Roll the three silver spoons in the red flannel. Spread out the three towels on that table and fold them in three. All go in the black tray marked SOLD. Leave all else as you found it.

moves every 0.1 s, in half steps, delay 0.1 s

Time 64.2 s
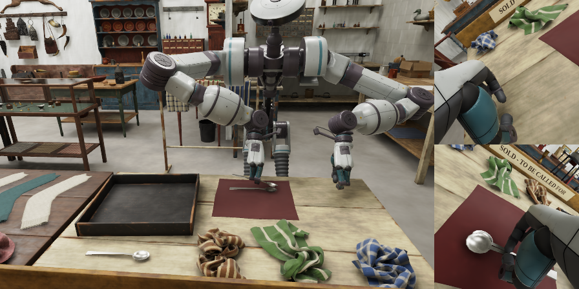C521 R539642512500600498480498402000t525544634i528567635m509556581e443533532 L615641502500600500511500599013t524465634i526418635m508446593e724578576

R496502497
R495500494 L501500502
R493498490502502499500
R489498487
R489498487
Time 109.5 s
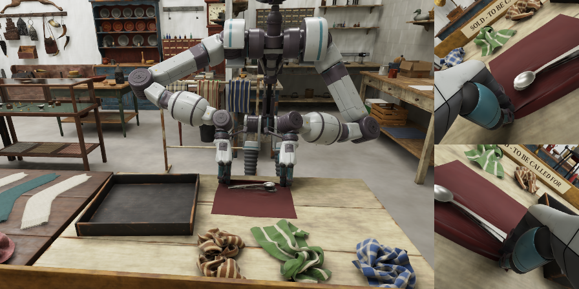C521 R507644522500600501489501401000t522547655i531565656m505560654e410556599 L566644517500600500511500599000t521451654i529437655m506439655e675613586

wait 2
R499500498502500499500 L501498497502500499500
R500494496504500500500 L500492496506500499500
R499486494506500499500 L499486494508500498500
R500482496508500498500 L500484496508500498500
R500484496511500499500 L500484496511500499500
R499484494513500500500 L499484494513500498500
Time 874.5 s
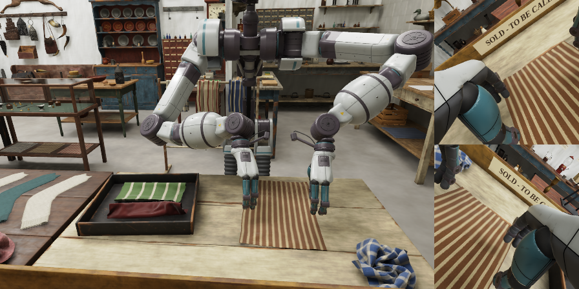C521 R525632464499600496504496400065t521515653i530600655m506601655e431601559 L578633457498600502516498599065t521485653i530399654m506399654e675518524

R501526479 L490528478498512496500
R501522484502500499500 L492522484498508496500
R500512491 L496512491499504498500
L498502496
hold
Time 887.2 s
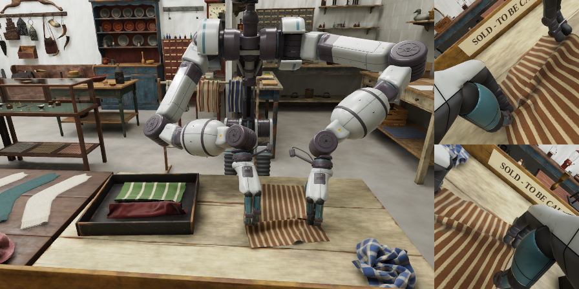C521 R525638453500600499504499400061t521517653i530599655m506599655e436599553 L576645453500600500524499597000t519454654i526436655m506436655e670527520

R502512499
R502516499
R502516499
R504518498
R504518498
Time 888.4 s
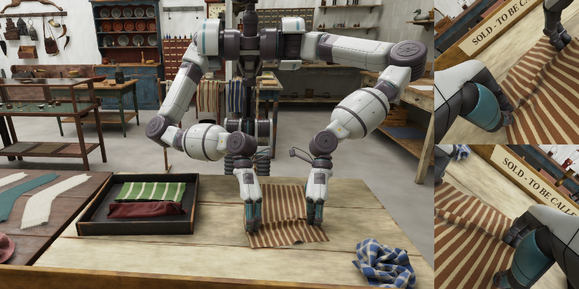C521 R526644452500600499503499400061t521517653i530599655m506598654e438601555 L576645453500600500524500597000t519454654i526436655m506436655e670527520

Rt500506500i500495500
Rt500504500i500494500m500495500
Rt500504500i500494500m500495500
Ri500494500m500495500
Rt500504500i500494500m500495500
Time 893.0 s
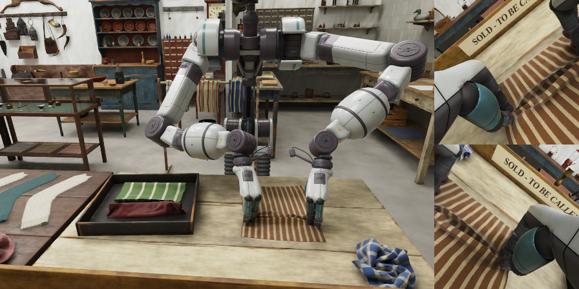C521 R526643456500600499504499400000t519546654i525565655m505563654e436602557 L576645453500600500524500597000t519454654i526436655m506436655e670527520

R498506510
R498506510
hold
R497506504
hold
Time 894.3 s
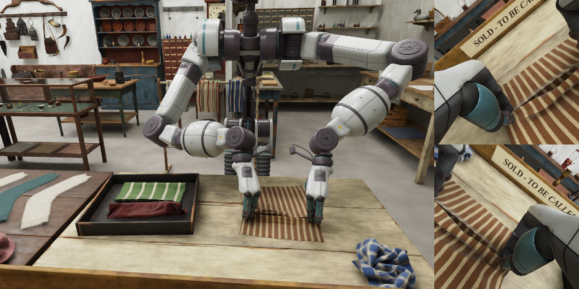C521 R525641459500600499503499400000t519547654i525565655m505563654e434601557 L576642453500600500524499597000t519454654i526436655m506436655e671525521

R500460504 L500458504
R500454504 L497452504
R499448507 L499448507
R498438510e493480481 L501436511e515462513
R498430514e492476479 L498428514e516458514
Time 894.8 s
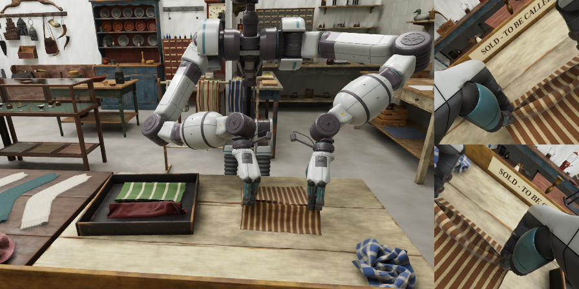C521 R525628460500600499504499400000t519547654i525565655m505563654e434599555 L576629454500600499524501597000t519454654i526436655m506436655e674518523

R498424519e492478479 L495422518e515458517
R496422520e494478478 L496422520e516460519
R494422519 L496420520e516462519
R494420514 L495420518e513462518
R494426514503500501500 L494426514e510466515
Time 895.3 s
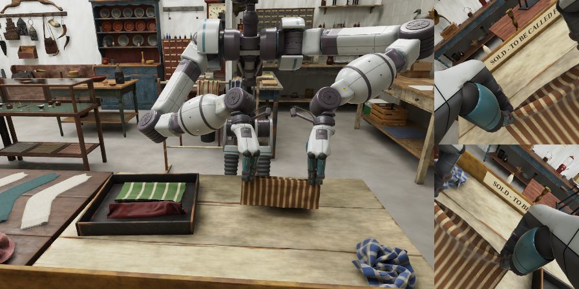C521 R525607465500600499504499400000t519547654i525565655m505563654e431593549 L575607458500600499524501597000t519454654i526436655m506436655e679507528

R492426511 L492428511e506466513
R488434508 L489432510e502468508
R483438506 L485436510e497470504
R475436503 L477434507e492468497
R470434506 L470436508e488468493
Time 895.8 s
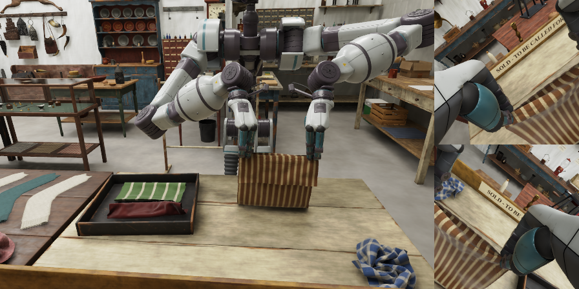C521 R522587468500600499503499400000t519547654i525565655m505563654e430586543 L572588462500600499524501597000t519454654i526436655m506436655e681498532

R465438506 L466438508502498499500e482470486
R464438504500498500500 L463438507e480466485
R465448506 L466446508e480466487
R469450504e469460491 L468450507500498500500
R475458503e462448490 L474458506
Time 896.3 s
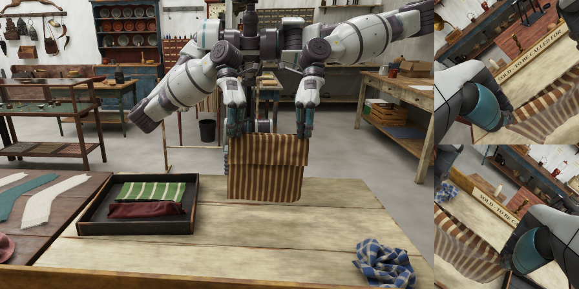C521 R513571469500600499504499400000t519547654i525565655m505563654e425578541 L564571464500600500523500597000t519454654i526436655m506436655e677489529

R479468503e468458493 L480468505
R487480502502498499500e486480498 L487480502
hold
L502500499
hold
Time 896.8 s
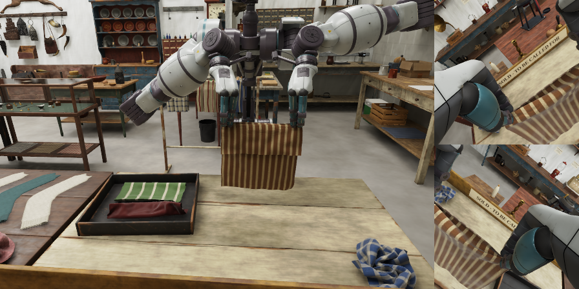C521 R508563470500600500505500400000t519547654i525565655m505563654e419570539 L559564465500600500523500597000t519454654i526436655m506436655e673485527

hold
hold
hold
hold
hold
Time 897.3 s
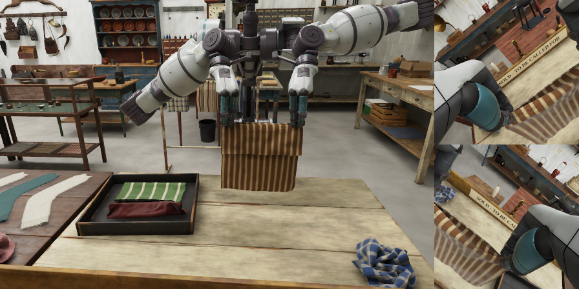C521 R508563470500600500505500400000t519547654i525565655m505563654e419570539 L559564465500600500523500597000t519454654i526436655m506436655e674485527

hold
hold
hold
hold
hold
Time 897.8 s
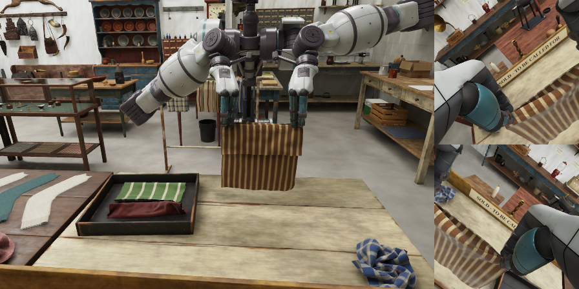C521 R508563470500600500505500400000t519547654i525565655m505563654e419570539 L559564465500600500522500597000t519454654i526436655m506436655e674485527

hold
hold
hold
hold
hold
hold
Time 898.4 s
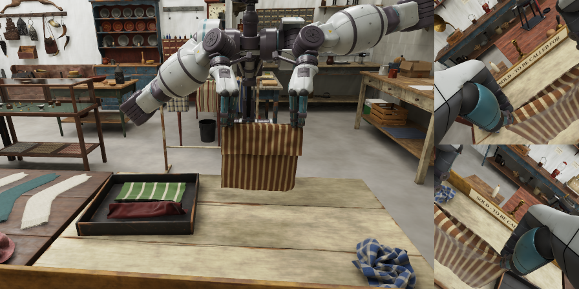C521 R508563470500600500505500400000t519547654i525565655m505563654e419570539 L559564465500600500522500597000t519454654i526436655m506436655e674485527

hold
R503518507496500502500 L503518505497500499500
R505538515492502502500 L503538512494502501500
R507552519491502500500 L505554515492502502500
R507554519489502501500 L505556515489502501500e509532500
R506556517492502502500 L504558513491502500500e503530496
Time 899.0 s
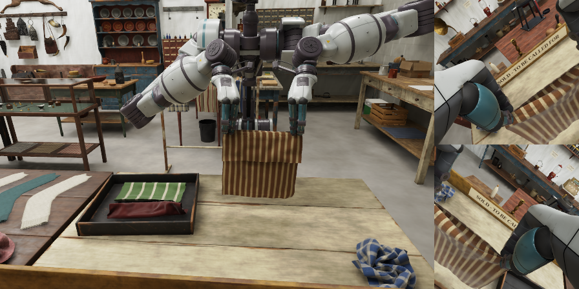C521 R510572473499600495504495400000t519547654i525565655m505563654e417574544 L560573467499600495523505597000t519454654i526436655m506436655e675490527

R506554513494500501500 L503556510e502530495
R505550502 L503550501498500501500e499528494
R504546494 L505546493e499524494
R503540488 L505540487e497520493
R506538484 L506540484e497518493
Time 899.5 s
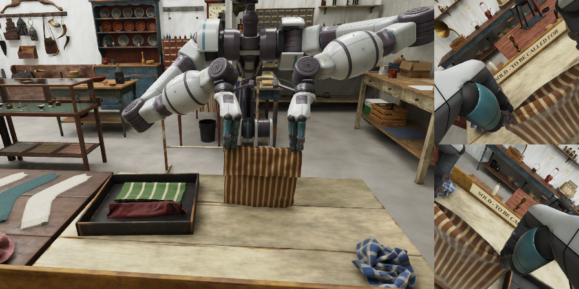C521 R511585474499600491504491400000t519547654i525565655m505563654e416581551 L561586468499600492524508597000t519454654i526436655m506436655e676497526

R504534480 L502534481
R501538479 L501536479
R498536477 L499536476
R498536472502500499500 L499536470500500500500
R497536466 L497534466502500499500e481510480
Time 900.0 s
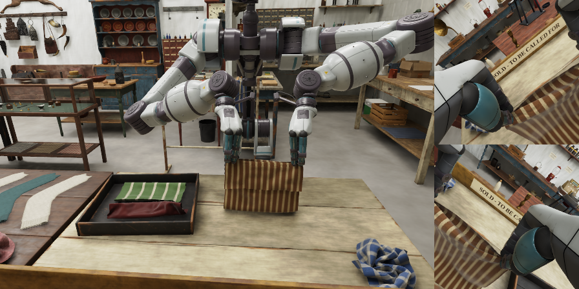C521 R511595468499600491504491400000t519547654i525565655m505563654e417584553 L561596462499600492524508597000t519454654i526436655m506436655e673503523

R496536460502500499500 L496534460504500498500e478506477
R494536456504500498500 L496534455504500500500e476508478
R495534453506502499500 L496534451504500500500e473508477
R496534451 L496534451504500500500e473508476
R496532451504500500500 L496534451504500500500e473510476
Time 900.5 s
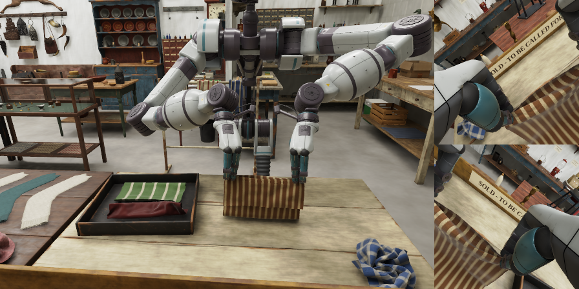C521 R510605457499600496503496400000t519547654i525565655m505563654e420586552 L560606450500600496524503597000t519454654i526436655m506436655e667505517

R494530452504500498500 L496530451504500500500e472510478
R494526452502500499500 L495526453e473510480
R495528458502500499500 L495526458502500499500
R496530464 L498532463
R496524464 L498522463
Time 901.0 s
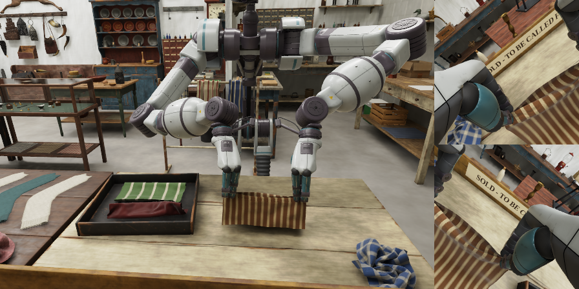C521 R509613444500600500503500400000t519547654i525565655m505563654e425586547 L559614438501600501524499597000t519454654i526436655m506436655e659508511

R499520465 L499520465
R498522468e510496488 L498522468
R497520470 L499520470
R498518477 L497518475e483506488
R499520485 L497520486
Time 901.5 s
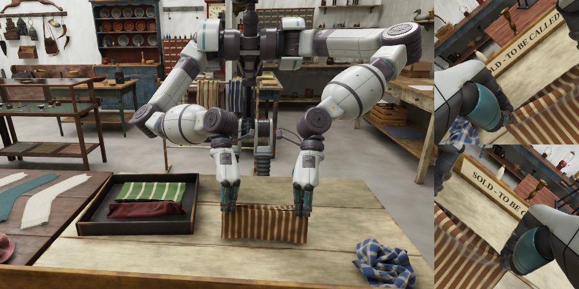C521 R508619435500600500503500400000t519547654i525565655m505563654e428585545 L558620429500600500524500597000t519454654i526436655m506436655e654511507

R498522496 L501522497
R501522506 L501522506
R503526516 L501526515
R502528521 L502526521
R500528522 L502526523
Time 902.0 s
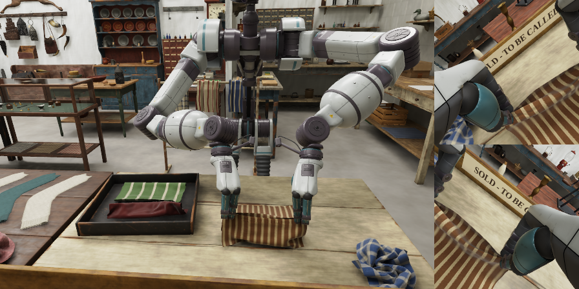C521 R508625436500600499503499400000t519547654i525565655m505563654e429588546 L558626430500600500524500597000t519454654i526436655m506436655e652515506

R502526521 L502528523e504514505
R502526519 L502528519e501512502
R502526517 L501526515
R502528513 L501530511
R501526506 L500524504
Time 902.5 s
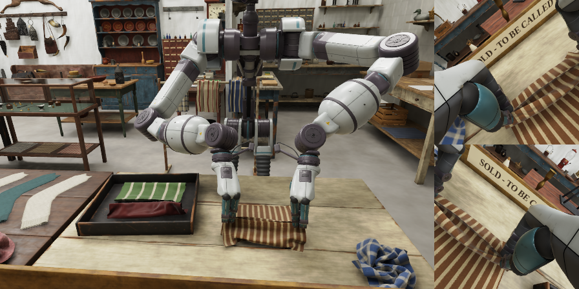C521 R508632441500600499503499400000t519547654i525565655m505563654e428592551 L558633435500600500524500597000t519454654i526436655m506436655e653519507

R500526504 L500526504
R500526504 L501528506
R501520502 L502522504
R501516502 L501516502
R499510503
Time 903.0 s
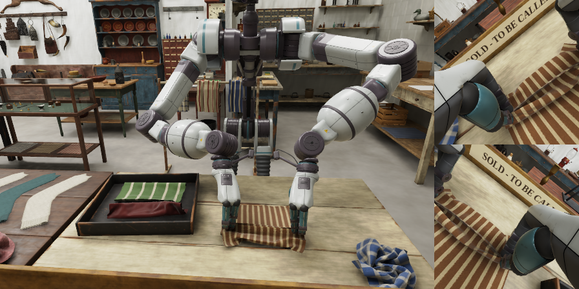C521 R509639442500600499503499400000t519547654i525565655m505563654e428594553 L559640436500600500524500597000t519454654i526436655m506436655e653524507

hold
hold
R500502500
hold
hold
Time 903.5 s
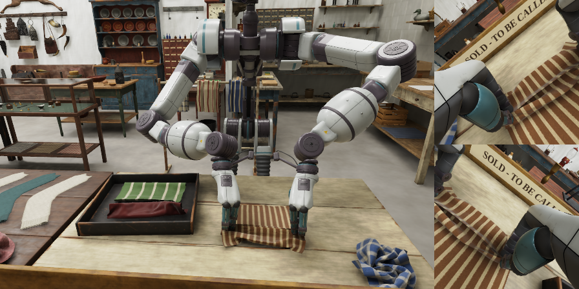C521 R508640442500600499503499400000t519547654i525565655m505563654e428595554 L559641436500600500524500597000t519454654i526436655m506436655e653525507

hold
hold
R499500494 L499500494
R498500487e501490488 L500502487e490494494
R498502481 L499502480
R498502479 L498500479
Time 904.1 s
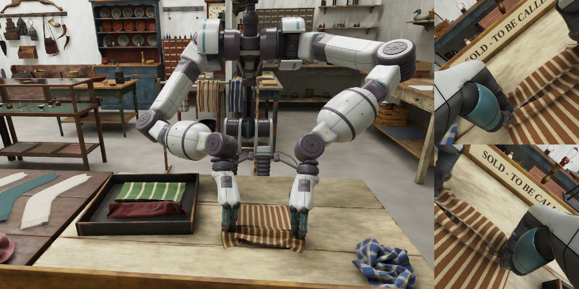C521 R508640441500600499503499400000t519547654i525565655m505563654e429594553 L558641435500600500524500597000t519454654i526436655m506436655e652525507

R498502477 L497502479
R497500475 L498502477
R499502474 L499502474
R498502472 L499502474
R498502472 L499500474
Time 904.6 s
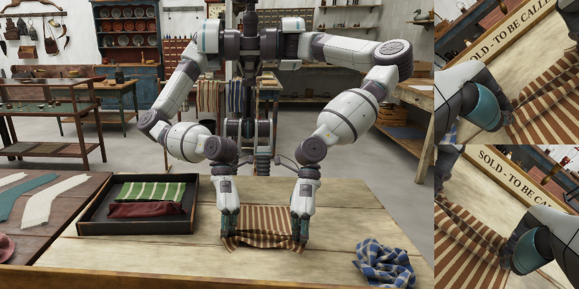C521 R508641435500600499503499400000t519547654i525565655m505563654e431592549 L558641429500600500524500597000t519454654i526436655m506436655e648525505

R497502475 L497500475e482494491
R498502477 L498500477
R498502479 L497500479
R498504483 L498504483
R498502487 L498502487
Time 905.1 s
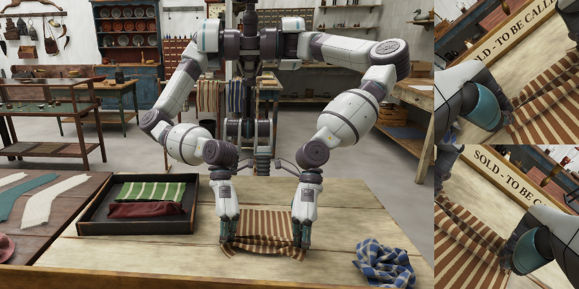C521 R507641428500600499503499400000t519547654i525565655m505563654e434591546 L557641422500600500524500597000t519454654i526436655m506436655e644524503

R498498492
L501498497
R500500500
L500500500
hold
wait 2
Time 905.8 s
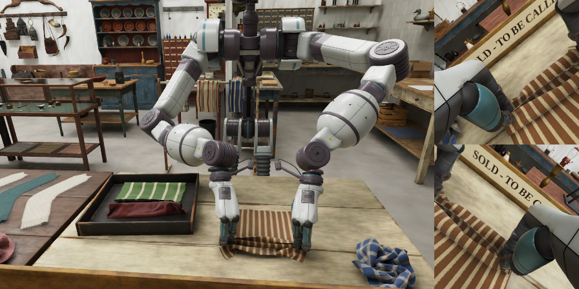C521 R507641426500600499503499400000t519547654i525565655m505563654e435591545 L557642421500600500524500597000t519454654i526436655m506436655e643525502

R498490496 L500490496
R498480492 L500482491
R498472487 L498474487
R500474487 L498474487
R499478485 L497476486e493478495
R499484485 L499482485
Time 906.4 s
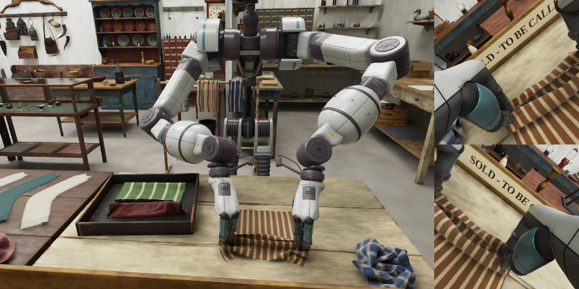C521 R506637424500600499503499400000t519547654i525565655m505563654e435589543 L557638419500600500524500597000t519454654i526436655m506436655e643522502

R498492483 L498492483
R498498481 L499498480
R498500479 L498500479
R498500477e507488483 L498500477
R497500475 L497500475
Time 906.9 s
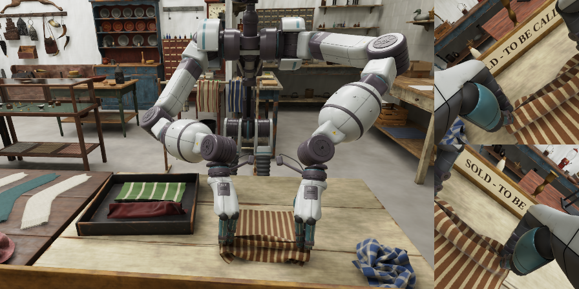C521 R506634420500600499503499400000t519547654i525565655m505563654e438587539 L556634414500600500524500597000t519454654i526436655m506436655e640520500

R497498475 L497500475
R498500477 L499498476
R498502479 L498500477
R498504479 L498502477e480498492
R498504477 L498506479
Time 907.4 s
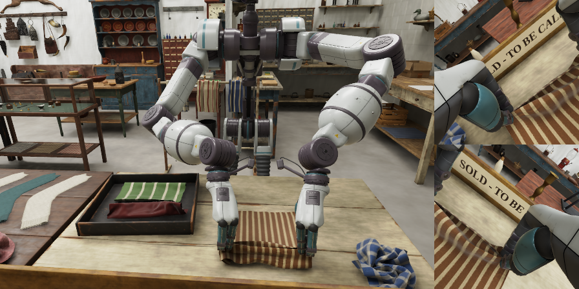C521 R505634413500600500503500400000t519547654i525565655m505563654e440584536 L555634407500600500524500597000t519454654i526436655m506436655e636521499

R497508475 L499510476
R498512477 L498514477
R498516479 L498516479
R498516479 L499514480
R498514483 L498512483
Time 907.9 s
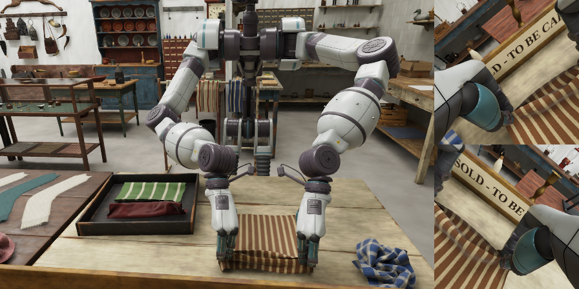C521 R505637406500600499503499400000t519547654i525565655m505563654e445583532 L555637401500600500524500597000t519454654i526436655m506436655e630523497

R498510487 L497510486
R499504494
hold
hold
R500500500
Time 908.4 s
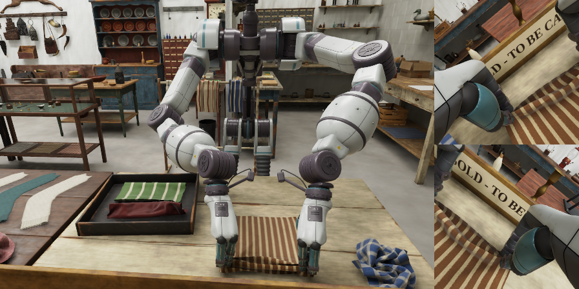C521 R504639403500600499503499400000t519547654i525565655m505563654e447583531 L554639398500600500524500597000t519454654i526436655m506436655e628525496

Rt505527490 Lt505474490m500507496
R499500498t504515494i504491496m501503499 L501500497t504486495i503508497m500498499
Rt503491499i504513501m501514500 Lt502508499i503485501m500487500
R497498499t502474500i502525501m501527502 L502498499t502525500i503473501m500474501
R497496499t501470500i501530499m500523501 L504498498t501529500i501469499m500477501
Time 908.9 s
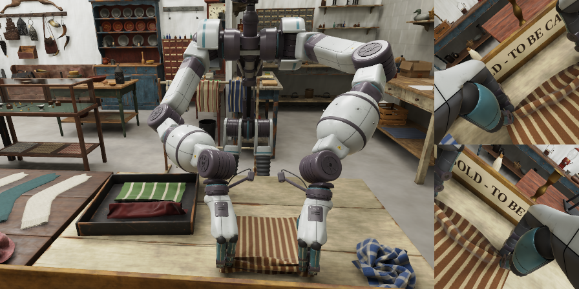C521 R504639403500600499503499400000t520547653i529567655m506567653e447583531 L555639397500600500524500597000t520453653i529434655m506433654e628525496

R496494497t500479500m500516500 L504496498t500521500i500479499m500484500
R497494499m500510499 L502494499t500508500m500489500
R497490499t500499500i501503500 L502488499t500501500m500493500
R496482502 L504480500e504480500
R496468502t500501500 L505468502
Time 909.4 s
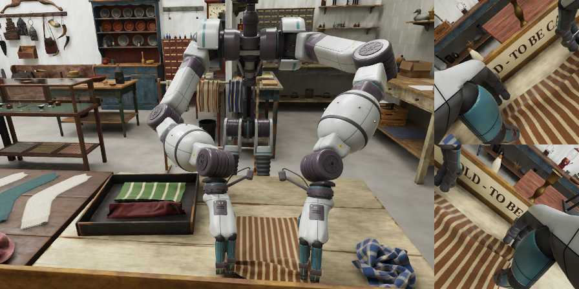C521 R503637403500600499503499400056t521519653i530596654m506595654e447582531 L555638397500600500524500597055t521481653i530405655m506406655e629524496

R497462504 L504460503
R498460505 L503460505
R496464506e485484496 L503462505
R498470505e485486496 L503470505
R499478507 L503480505
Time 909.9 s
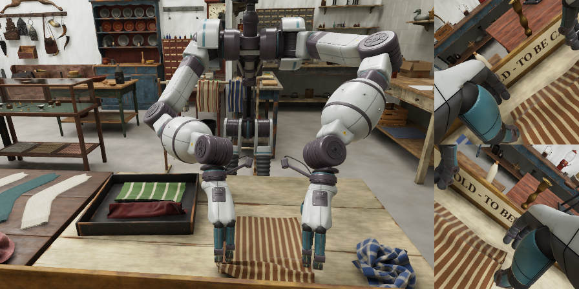C521 R503627404500600499503499400055t522520653i530596655m506596654e443579530 L556628398500600499524500597055t521480653i530405655m506404655e632517497

R502494513 L502494513
R501496515 L501496515
R503502525 L501502526e512490506
R503506534 L500506538
R502506541 L501506544
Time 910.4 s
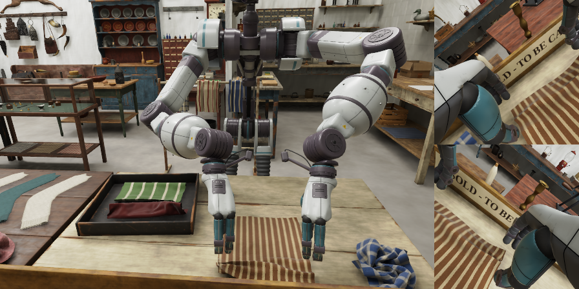C521 R503625407500600499503499400055t522520653i530596655m506596654e440580532 L557625401500600500524500597055t521480653i530405655m506404655e636515498

R505508547 L501508548
R507508550 L500508551
R505510551 L501508553e528498513
R507508550 L500512555e526498512
R505510551 L501510553e527502514
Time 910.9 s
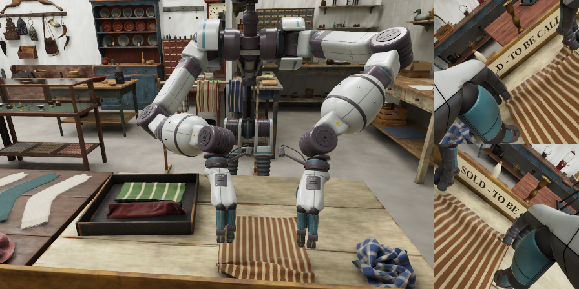C521 R504627420500600499503499400055t522520653i530596655m506596654e434585540 L557628415500600499524501597055t521480653i529405655m506404655e644515502

R507506546 L499508549e524504513
R505508542 L501508544e521504512
R504508536 L500510538503500501500e516504510
R504506527 L501504529
R503502514 L501502515
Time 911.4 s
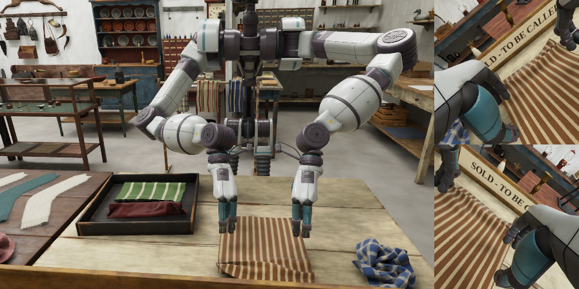C521 R506629433500600499503499400055t522520653i530596655m506596654e429589546 L558630428500600500524500597055t521480653i529405655m506404655e650516505

hold
hold
hold
R499512498 L499512498
R500524496 L497524499
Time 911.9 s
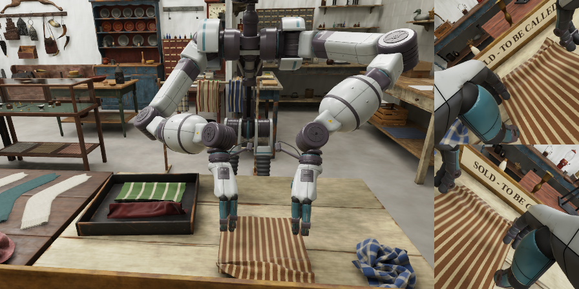C521 R506630434500600499503499400055t522520653i530596655m506596654e429589547 L558630430500600500524500597055t521480653i529405655m506404655e651516506

R500534496 L496534497
R499534494 L497536495
R499534494e503504501 L498534496e488518494
R501528497 L499532498e488514494
R499522498 L500524500
